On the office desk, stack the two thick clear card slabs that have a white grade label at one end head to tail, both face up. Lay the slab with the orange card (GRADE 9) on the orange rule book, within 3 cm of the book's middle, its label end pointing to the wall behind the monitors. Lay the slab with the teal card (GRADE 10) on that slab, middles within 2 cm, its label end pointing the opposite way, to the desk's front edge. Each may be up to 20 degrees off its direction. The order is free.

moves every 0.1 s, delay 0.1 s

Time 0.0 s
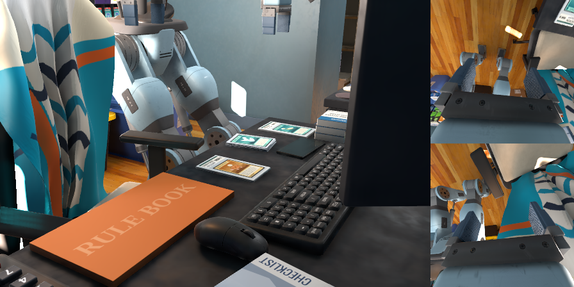C519 R456520545500600500448500415094e358467528 L549528590500600500448500415094e581491684

hold
R500497500 L500497500
R500490500e500491500 L500490500e500491500
R500483500e500482500 L500483500e500482500
R500481500e500478500 L500481500e500479500
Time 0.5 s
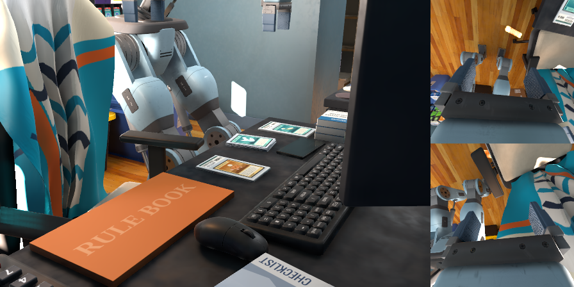C519 R456517545500600500448500415094e357466528 L549525590500600500448500415094e581489684

R500484500e500481500 L500484501e500483501
R500491500e500489500 L500491500e500490501
R500497500
hold
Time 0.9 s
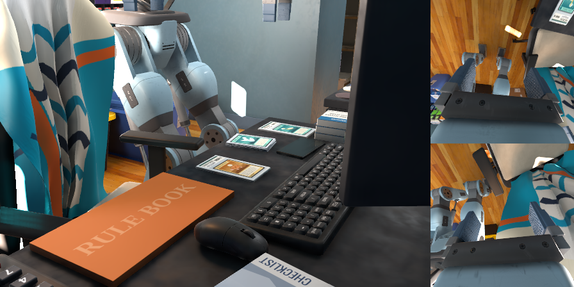C519 R456511545500600500448500415094e358458528 L549520590500600500448500415094e581482684

hold
hold
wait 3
R501501500
R502502500501500500500
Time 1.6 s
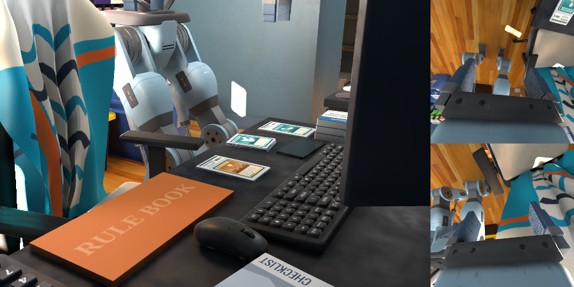C519 R456511545500600500448500415094e358458528 L549520590500600500448500415094e581482684

R503502500e502504499
R504502500501499499500e502505500
R505503500502499499500e503504499
R505504500e504503497
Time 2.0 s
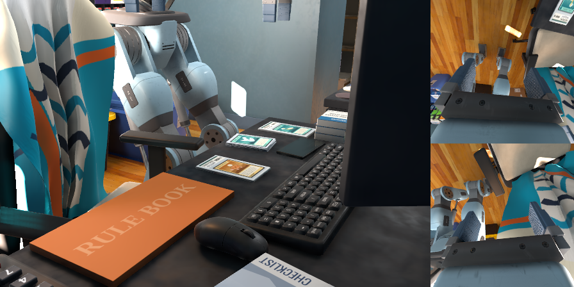C519 R457512545501600501449501414094e359459527 L549520590500600500448500415094e581482684

R506504500502500499500e506503497
R507504500502499499500e505505497
R508505500502499499500e507506497
R509505500502499499500e507505496
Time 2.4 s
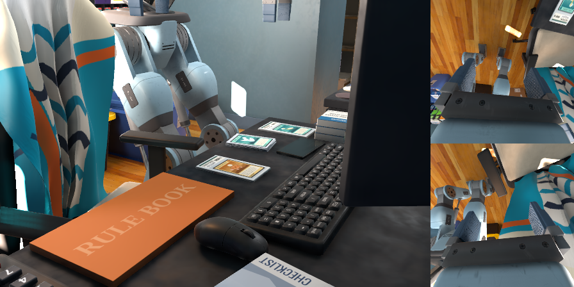C519 R460514545502600504449505414094e361461526 L549520590500600500448500415094e581482684

R509505500502499499500e508504495
R510506500503499499500e508505495
R511506500503498499500e509506495
R511506499503498499500e510504494
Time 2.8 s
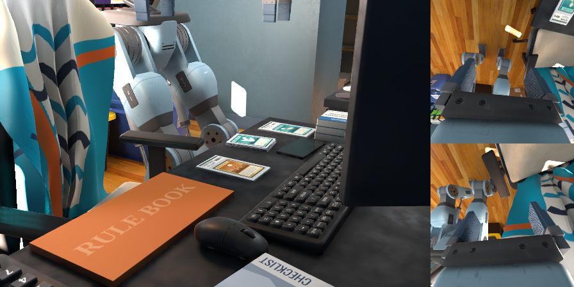C519 R464516545503600508451508413094e364463524 L548520590500600500448500415094e581482684

R511506499503499499500e510503494
R512507499502499499500e511502493
R512507499502498499500e512502493
R512506498502498499500e512501493
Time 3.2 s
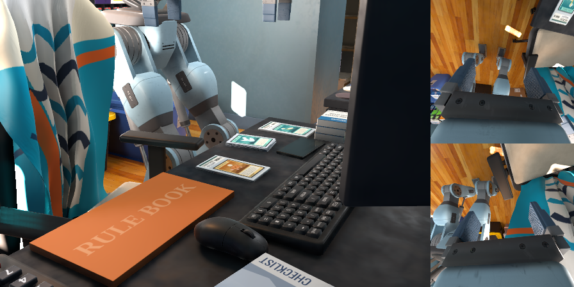C519 R469519545504599512453512413094e369464521 L549519590500600500448500415094e581482684

R513506498502498499500e512500492
R513506497502498499500e513500492
R512506496502498500500e513500492
R512506496502498500500e513497491
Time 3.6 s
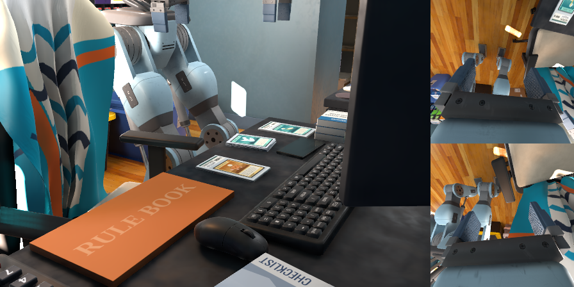C519 R475522544504599515456516412094e375465518 L548520590500600500448500415094e581482684

R512506495e513496491
R512506494501499500500e513495491
R511506494501498500500e513496492
R511505492e513494492
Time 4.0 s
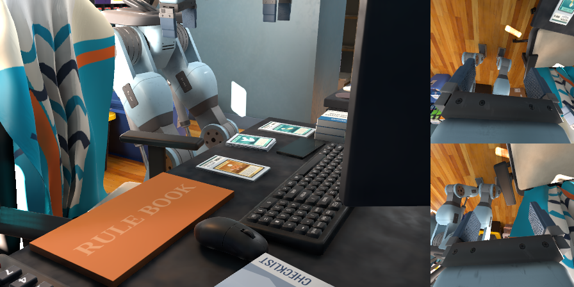C519 R479524542504598517458517411094e381464514 L549520590500600500448500415094e581482684

R510505491500499500500e513493492
R509505489500499500500e512491492
R509504489500499500500e512490492
R508503488e512490493
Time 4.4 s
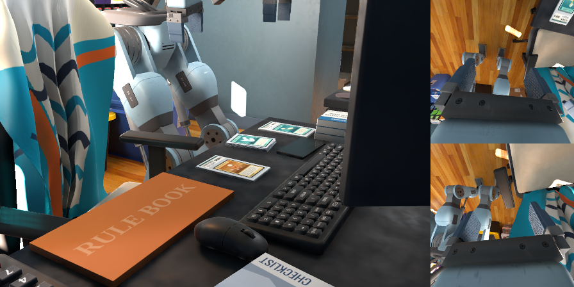C519 R485527538503598518460518410094e387461511 L549520590500600500448500415094e581482684

R507503486499500501500e510489493
R506503485e511490494
R506503484498500501500e510490494
R505502483e509488494
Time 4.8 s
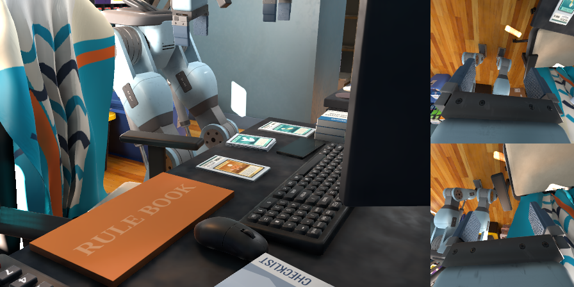C519 R488529532502598517460517410094e392456508 L549520590500600500448500415094e581482684

R504501482498501501500e507488495
R502501481498501501500e505488496
R502500482498501500500e505487496
R501499481498502500500e505486496
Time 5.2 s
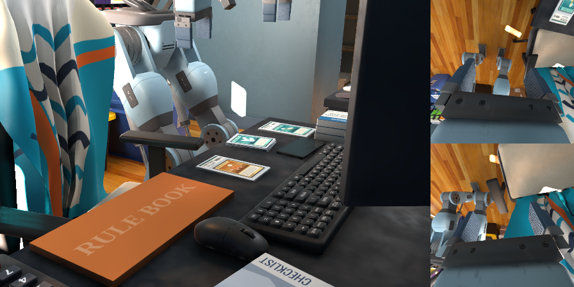C519 R490530524501599514459514410094e395451506 L549520590500600500448500415094e581482684

R500499480497502501500e506485496
R500499480497501501500e505488497
R500498480498501501500e502490498
R498498480498502500500e502487498
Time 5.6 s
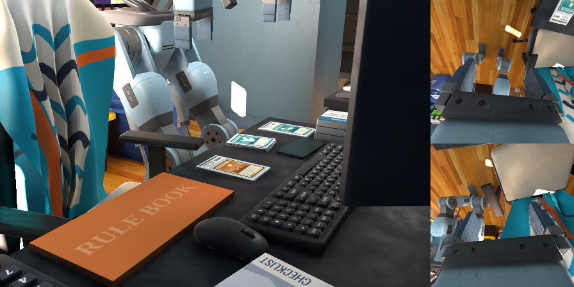C519 R490529516500599511457510410094e397445504 L549520590500600500448500415094e581482684

R497498480497502500500e502486498
R498497481497502500500e501491499
R497497482498503501500e501491499
R496497482498503501500e501490499
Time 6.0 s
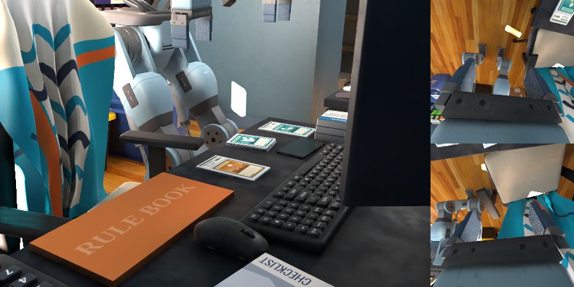C519 R490528507500600507455506411094e398440504 L549520590500600500448500415094e581482684

R497496483498502500500e501490499
R497497484498502500500e501491499
R496497485498502500500e499493500
R496497487498501500500e499494500
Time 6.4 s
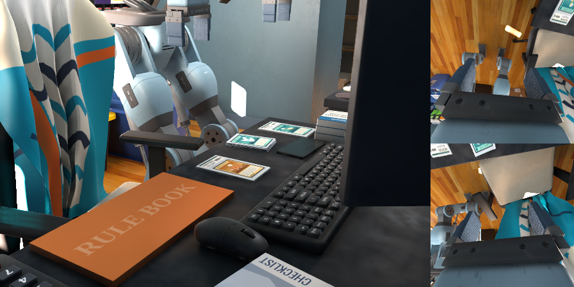C519 R488527499500600504451504413094e398436503 L548520590500600500448500415094e581482684

R496497488498501500500e498494500
R497497489498502500500e499494499
R498497490e499495499
R498498492499501500500e499497500
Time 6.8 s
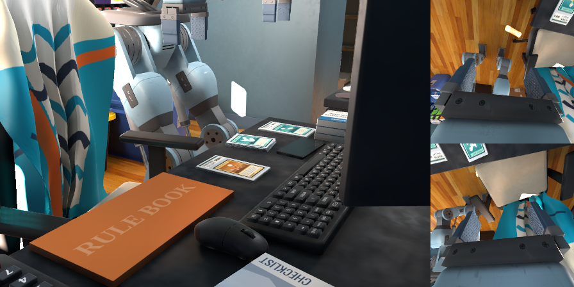C519 R486526494500600501449501414094e398433503 L548520590500600500448500415094e581482684

R498498493e499498500
R498498495499501500500e499498500
R499499497e500497500 Le501499500
R499500498
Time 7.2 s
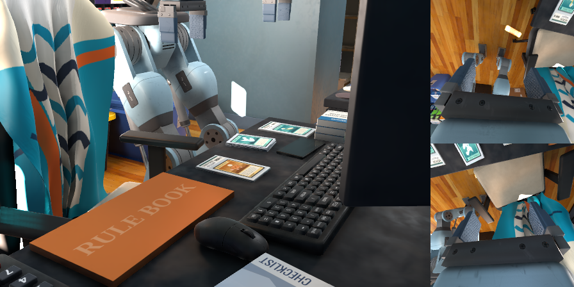C519 R486525491500600500448500415094e397432503 L548520590500600500448500415094e581482684

hold
hold
hold
R507500492
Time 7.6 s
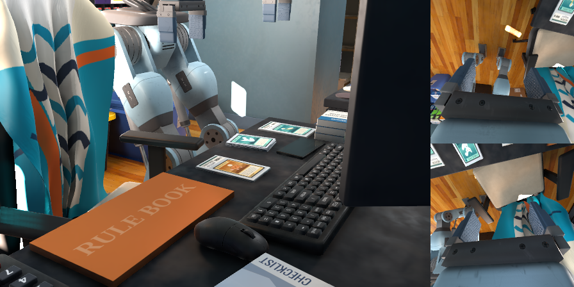C519 R485525490500600500448500415094e397432503 L548520590500600500448500415094e582481684

R515500482e515504495
R523500471
R528500463
R533499460
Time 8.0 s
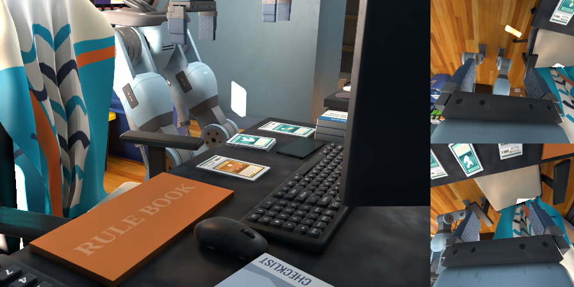C519 R493525481500600500448500415094e404433502 L548520590500600500448500415094e582482684

R533500459
R532499459
R530500461e543505499
R525500469
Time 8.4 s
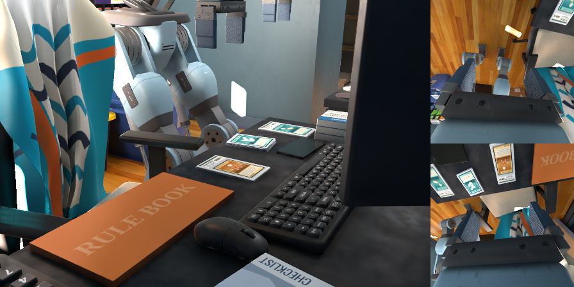C519 R508524463500600501448501415094e422435500 L549520590500600500448500415094e582482684

R518499478
R509499488
R502500496
hold
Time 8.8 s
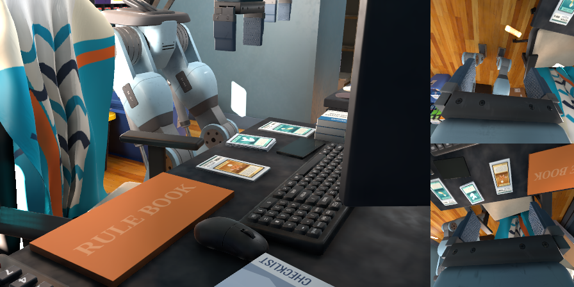C519 R514524455500600500448500415094e434438500 L549520590500600500448500415094e582482684

hold
hold
R500503500 L500503500
R500508500e500507500 L500508500e499510500
R500514500e500514500 L500514500e499517500
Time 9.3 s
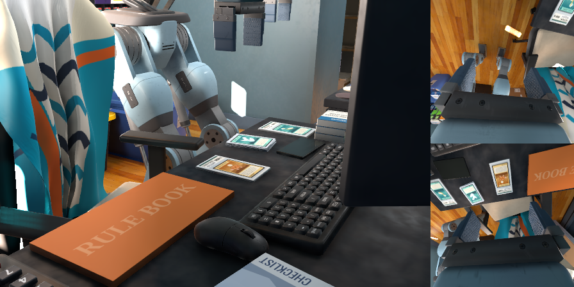C519 R514525455500600500448500415094e435438500 L549520590500600500448500415094e582482684

R500520500e500519500 L500519500e500520500
R500524499e501522500 L500523500e500521500
R500526500e501524500 L500527500e499524501
R500524500e501523500 L500525500e499523501
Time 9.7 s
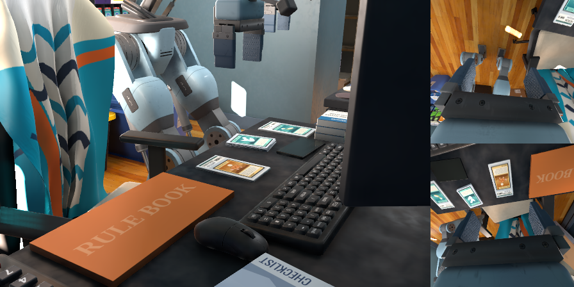C519 R514533455500600500448500415094e435446500 L549528590500600500448500415094e581490684

R500521500e500521500 L500521500e500521500
R500520500e500521500 L500520500e500520500
R500519500e500519500 L500519500e500519500
R500518500e500518500 L500518500e500518500
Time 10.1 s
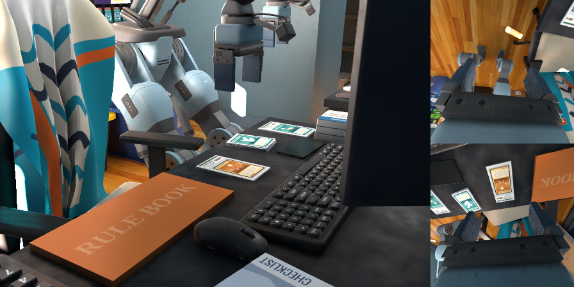C519 R514543455500600500448500415094e435455501 L549539590500600500448500415094e581500684

R500518500e500518500 L500517500e500518500
R500519500e500519500 L500518500e500519500
R500519500e499519500 L500518500e500519500
R500519500e500519500 L500519500e500519500
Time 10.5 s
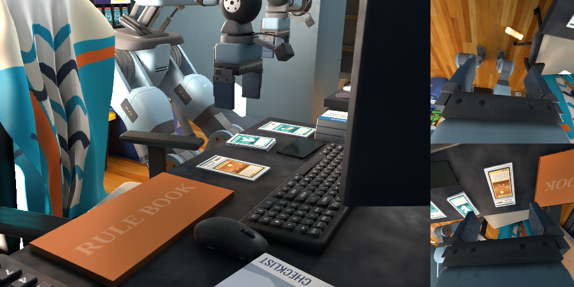C519 R514551455500600500448500415094e435464501 L549546590500600500448500415094e581508684

R500519500e500518500 L500519500e500519500
R500518500e500519500 L500519500e500519500
R500518500e499519500 L500519500e500518500
R499518500e500518500 L500518500e500518500
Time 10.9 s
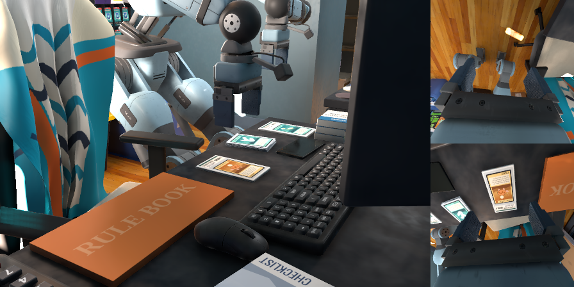C519 R514560455500600500448500415094e435472501 L549555590500600500448500415094e581517684

R500518500e500517500 L500517500e501518500
R500517500e499519500 L500517500e501519499
R500514500e498518500 L500514500e501518499
R500509500e499511500 L500509500e501512499
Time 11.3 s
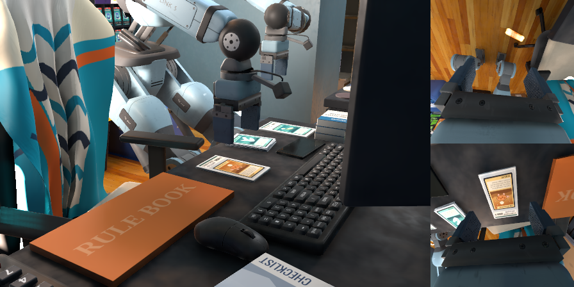C519 R514568455500600500448500415094e435480501 L549563590500600500448500415094e581525684

hold
hold
hold
hold
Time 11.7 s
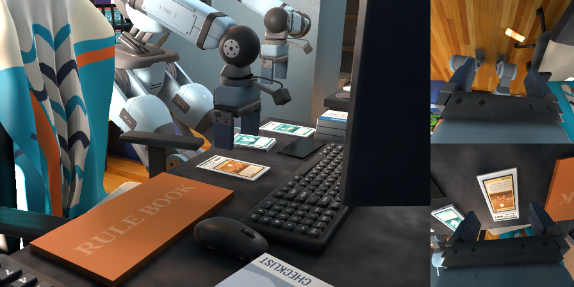C519 R514570455500600500448500415094e435483500 L549565590500600500448500415094e581528684

hold
R506505497
R512510493
R517518490
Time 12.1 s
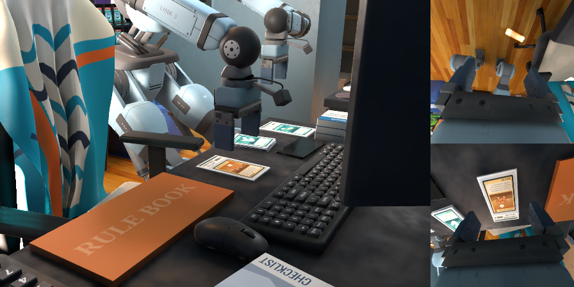C519 R515571455500600500448500415094e436484501 L548565590500600500448500415094e581528684

R518525489
R513525492
R507521496
R503514499
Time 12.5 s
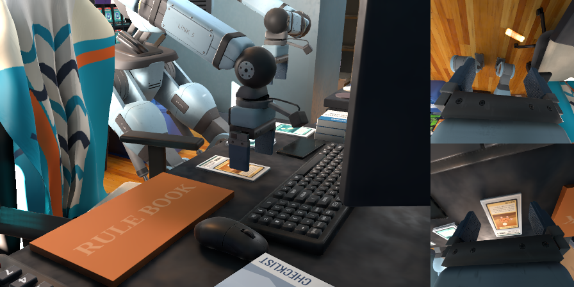C519 R522581451500600500448500415094e448492503 L549566590500600500448500415094e581528684

R501509500
R500506499
R500505499
hold
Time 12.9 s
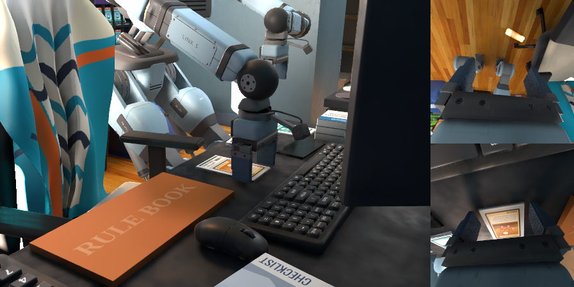C519 R523585450500600500448500415094e451495505 L549565590500600500448500415094e581528684

hold
R500500500500500500460
R500500500500500500460
R500500500500500500460
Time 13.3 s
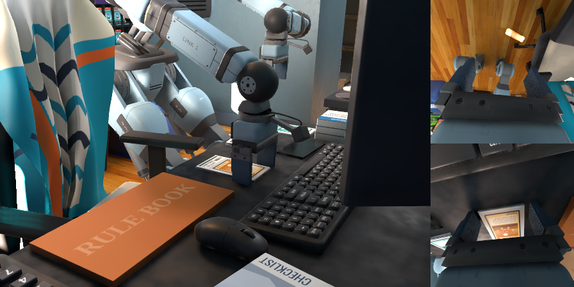C519 R523586450500600500448500415088e451496505 L549565590500600500448500415094e581528684

R500500500500500500490
R500499500500500500490
R500494500500500500490
R500488500
R499480501e494485496
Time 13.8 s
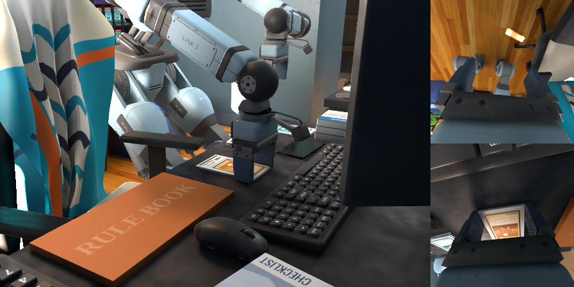C519 R523585450500600500448500415079e450495504 L549566590500600500448500415094e581528684

R499475501
R500476500
R500482500
R500491500
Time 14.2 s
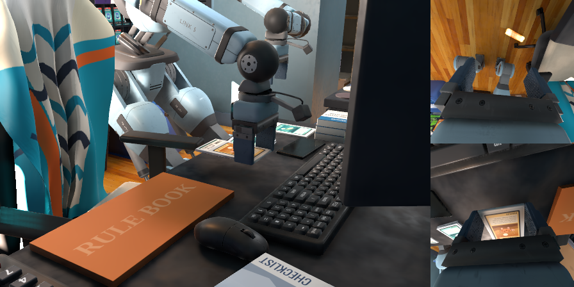C519 R523575451500600500448500415079e447489503 L549565590500600500448500415094e581528684

R501497500
hold
R500500500
R500500500500502500500
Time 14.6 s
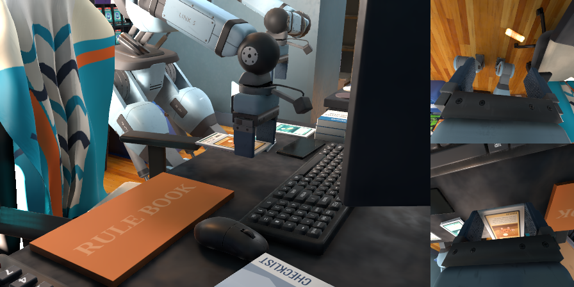C519 R523573450500600500448500415079e447488503 L549566590500600500448500415094e581528684

R500500500500512500500
R500500500500525500500
R500500500500539500500e502497500
R500500500500549500500
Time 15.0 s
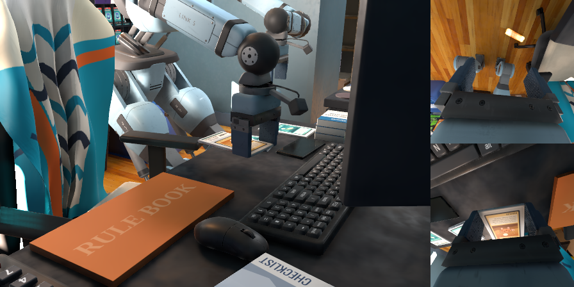C519 R523573450500600500432500427079e446488503 L549565590500600500448500415094e581528684

R500500500500553500500e502494501
R500500501500554500500
R500499500500554500500
R500500500500554500500e501496501
